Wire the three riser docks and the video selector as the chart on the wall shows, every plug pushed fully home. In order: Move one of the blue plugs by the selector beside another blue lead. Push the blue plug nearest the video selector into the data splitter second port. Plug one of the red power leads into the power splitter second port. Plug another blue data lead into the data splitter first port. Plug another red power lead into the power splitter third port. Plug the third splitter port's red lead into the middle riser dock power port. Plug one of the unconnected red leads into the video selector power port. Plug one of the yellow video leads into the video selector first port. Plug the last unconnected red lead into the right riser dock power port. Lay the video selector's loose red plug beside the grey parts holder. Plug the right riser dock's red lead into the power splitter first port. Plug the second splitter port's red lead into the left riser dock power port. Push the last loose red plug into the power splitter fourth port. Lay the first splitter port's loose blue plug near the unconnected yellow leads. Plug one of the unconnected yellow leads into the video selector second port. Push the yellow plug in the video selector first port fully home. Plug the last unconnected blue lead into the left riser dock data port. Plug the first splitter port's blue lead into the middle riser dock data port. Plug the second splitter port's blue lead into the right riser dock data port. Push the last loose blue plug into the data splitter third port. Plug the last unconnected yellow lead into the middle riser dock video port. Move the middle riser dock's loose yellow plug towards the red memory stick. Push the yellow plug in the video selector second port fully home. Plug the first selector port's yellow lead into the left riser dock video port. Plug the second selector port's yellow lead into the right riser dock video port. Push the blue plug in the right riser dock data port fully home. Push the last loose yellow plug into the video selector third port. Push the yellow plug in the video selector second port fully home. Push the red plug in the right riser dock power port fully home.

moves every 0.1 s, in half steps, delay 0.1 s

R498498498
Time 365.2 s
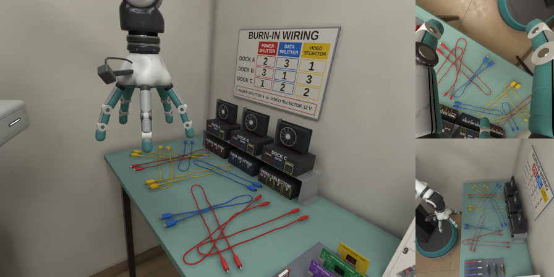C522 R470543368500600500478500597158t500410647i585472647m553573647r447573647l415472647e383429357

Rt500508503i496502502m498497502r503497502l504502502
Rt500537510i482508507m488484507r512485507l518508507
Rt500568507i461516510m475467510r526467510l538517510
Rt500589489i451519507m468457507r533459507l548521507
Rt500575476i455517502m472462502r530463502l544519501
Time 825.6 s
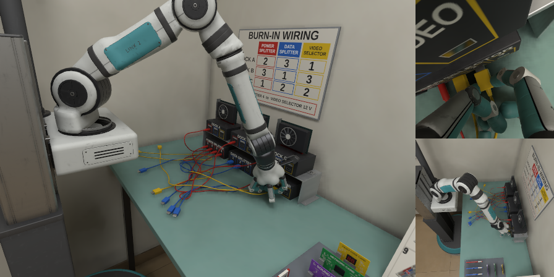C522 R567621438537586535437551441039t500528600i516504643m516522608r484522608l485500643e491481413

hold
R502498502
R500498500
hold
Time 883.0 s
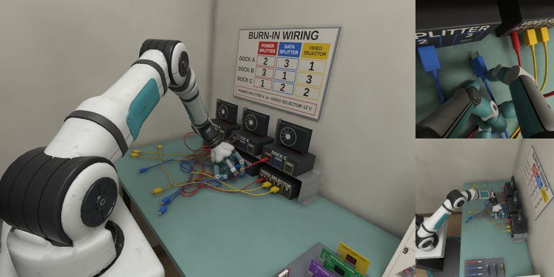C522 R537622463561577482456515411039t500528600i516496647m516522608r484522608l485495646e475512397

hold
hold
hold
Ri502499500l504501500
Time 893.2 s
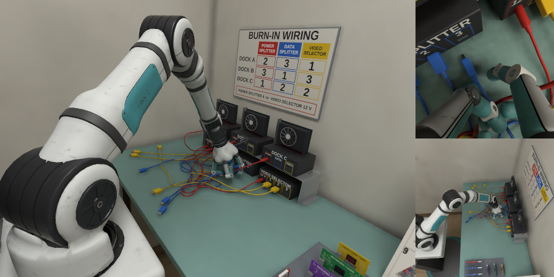C522 R534622465543590507434537434039t500528600i517495647m516522608r485522608l483494646e478500387

R509494507529506512500
R515496507529504516500t500500499
R518496499521502514500
R515496489
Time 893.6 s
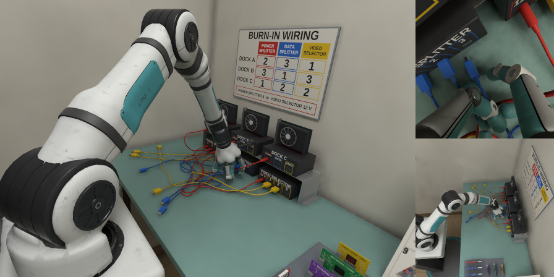C522 R537622467536591523428542445039t500528600i517495647m516522608r485522608l483494646e482497383

R513498481
R512500479t500500501
R514502479
R514504479
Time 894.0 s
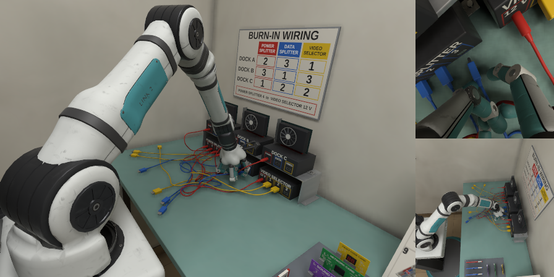C522 R540622464534591525427542446039t500528600i517495647m516522608r484522608l483494646e483496381

R512504479l500500501
R511504481l499500501
R509502485t500500499
R505500492
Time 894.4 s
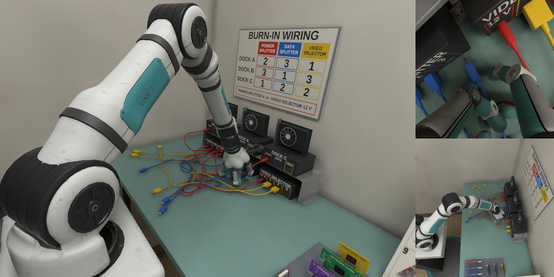C522 R542624460534591525427542446039t500528600i517495647m516522608r484522608l482494647e485496380

Rl501500499
hold
hold
Rt500500501
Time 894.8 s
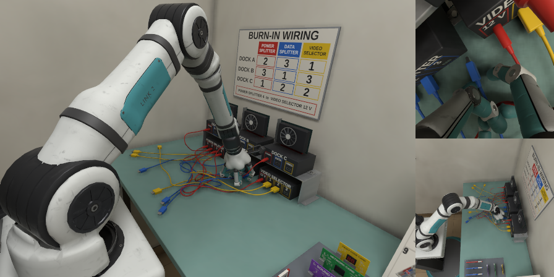C522 R543624460534591525427542446039t500528599i517495647m516522608r484522608l483495646e485496380

hold
hold
R498498498490496495500
R498496500479492490500t500500499
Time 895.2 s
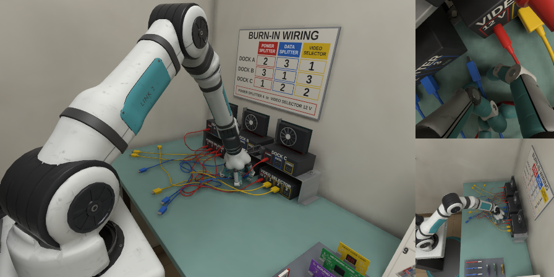C522 R543624459534591524427542445039t500528601i517495647m516522608r484522608l483494646e484496381

R496494502475492486500
R496494502475494486500
R498494502475494486500
R498494500473492484500t500500501
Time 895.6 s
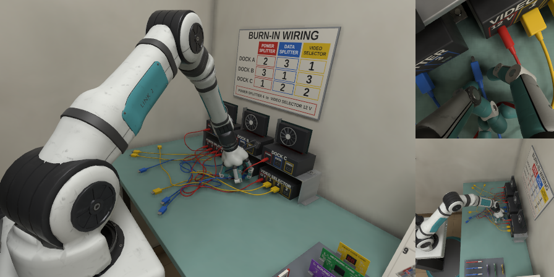C522 R542623460542590509435537434039t500528599i517495647m516522608r484522608l483495646e482500386

R498494500473492484500
R496496500475494486500
R498496502475494486500
R496496502475492486500
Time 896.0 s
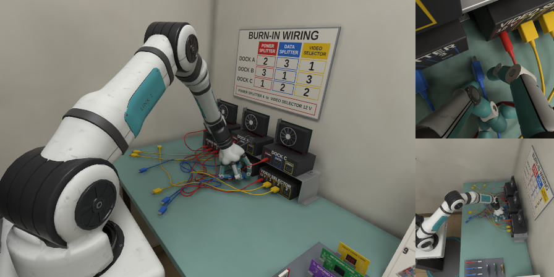C522 R542622460552585493442529424039t500528601i517495647m516522608r484522608l483494646e479505391

R496496500475492486500t500500499
R498496500475494486500
R498496500485496491500
hold
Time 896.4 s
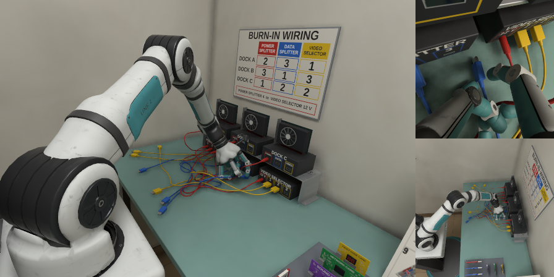C522 R542622461560578481449519416039t500528600i517495647m516522608r484522608l483494646e477511395

R500496496
R500498496500500500500
hold
hold
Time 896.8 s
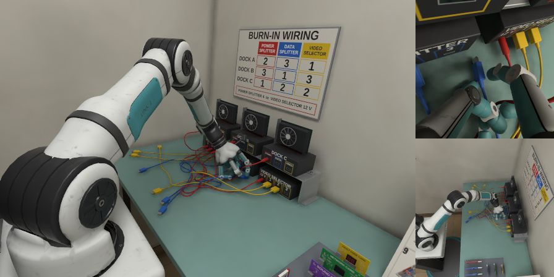C522 R542622460561577481449519416039t500528599i517495647m516522608r484522608l483494646e477511395

hold
R500494500510504505500
R502490500519510513500
R502488500521512516500
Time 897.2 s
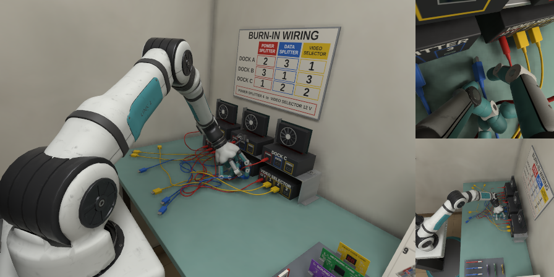C522 R542621461558580484447522418039t500528600i517495647m516522608r484522608l483494646e478509394

R502490500523512516500
R500490500523512516500
R500490498523512516500
R500492500527510514500
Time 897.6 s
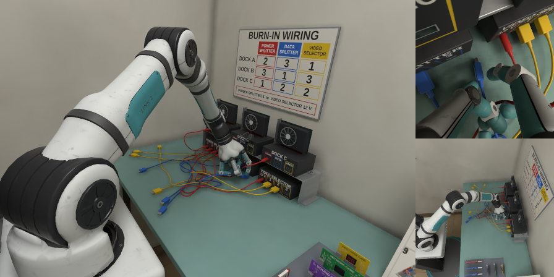C522 R542620462547588493437528428039t500528599i517495647m516522608r484522608l483494646e480503389

R498492500529510512500
R498492500531512510500
R498492502531512510500
R498492502531512510500
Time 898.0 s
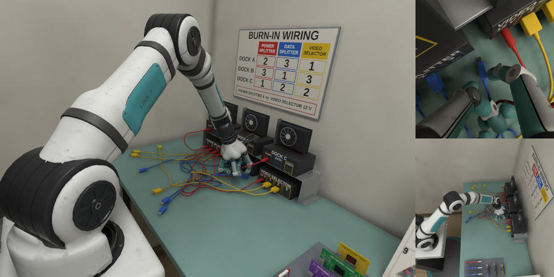C522 R541619463540591509428537441039t500528600i517495647m516522608r484522608l483494646e482497384

R498492500529510510500
R498494498519506507500
hold
hold
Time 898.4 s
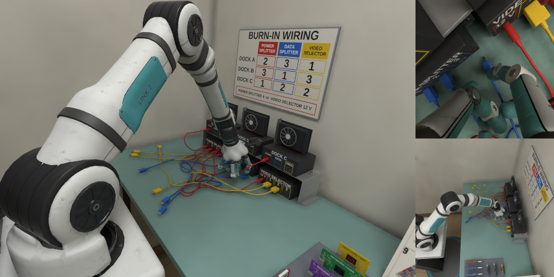C522 R541618464536591522423542453039t500528599i517495647m516522608r484522608l483494646e482495381

Ri498500500l502501500
R500498498
hold
hold
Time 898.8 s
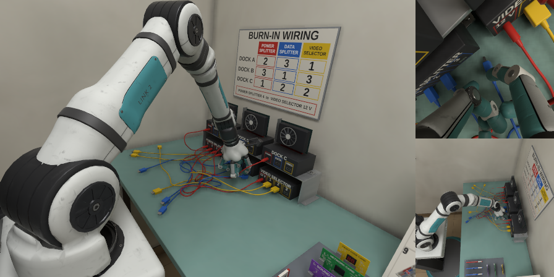C522 R541618464536591522423542452039t500528599i516495647m516522608r484522608l485495646e482495381

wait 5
Ri498501500l502500500
hold
hold
hold
hold
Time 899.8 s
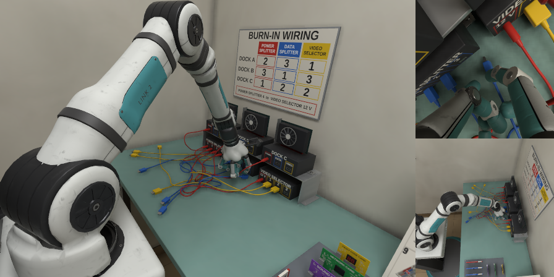C522 R541618464536591522423542452039t500528599i514495647m516522608r484522608l487495646e482495381

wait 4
R498502500500516500500
R498506504500528500500
R498510504500520500500
R498510498
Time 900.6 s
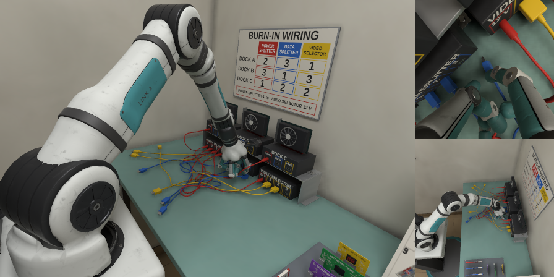C522 R541619465538591517417542462039t500528600i514495647m516522608r484522608l487495646e482497383

R498508496
R500506496
R502504494i501501500
R503504490i502502501
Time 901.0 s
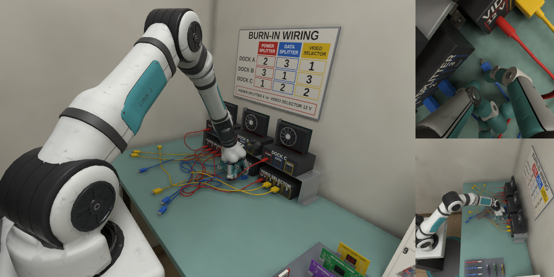C522 R541620464539591517417542463039t500528599i512495646m516522608r484522608l487495646e482498384

R503504488i504503502
R503504486i507504503
R505504486i511505505
R505506486i515506506
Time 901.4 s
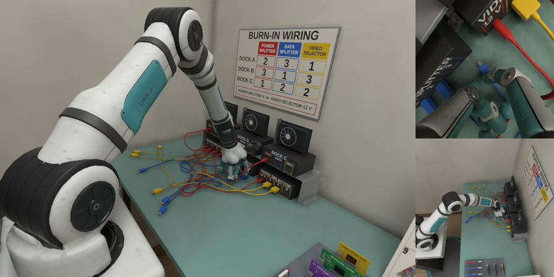C522 R541620463539591517417542463039t500528600i511495645m516522608r484522608l487495646e482497383

R505508486i514506505
R505502488i500499500
R503500488i492496497
R503504488i490496496
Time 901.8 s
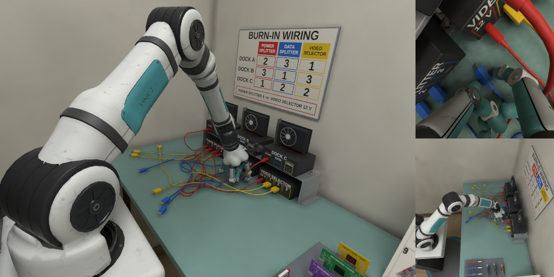C522 R542622460538591517417542463039t500528599i522499650m516522608r484522608l487495646e483497382

R503506490
R503508492i497499499
R502504494i498499499l500501501
Ri497499499
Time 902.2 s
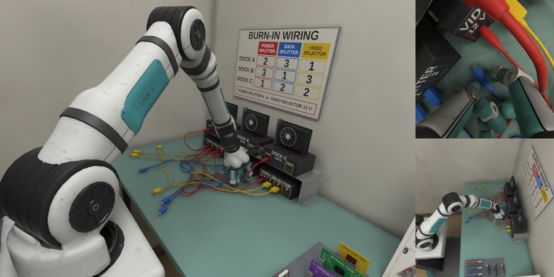C522 R543623459539591517417542463039t500528599i514496647m516522608r484522608l486495646e484497382

Ri497499499
Ri497500499l503501500
Ri498500499l505501498
Ri500501500l507501497
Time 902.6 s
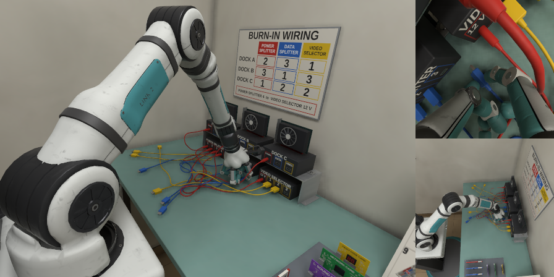C522 R543623459539591517417542463039t500528600i512495646m516522608r484522608l484496648e484497382

Ri501501501l508500495
hold
hold
hold
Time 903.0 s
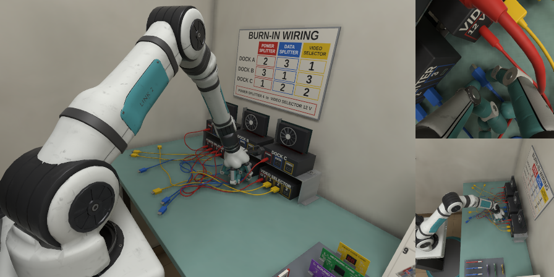C522 R543623459539591517417542463039t500528599i515496648m516522608r484522608l487495646e484497382

hold
hold
hold
hold
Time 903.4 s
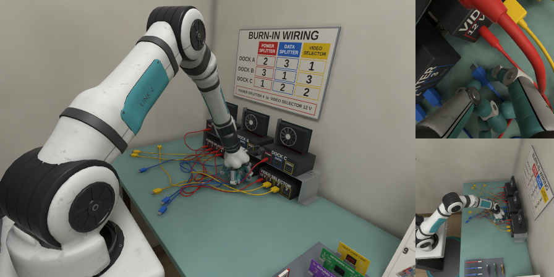C522 R543623459539591517417542463039t500528600i516496648m516522608r484522608l488494646e484497382

hold
hold
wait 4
R501502492
R503502490
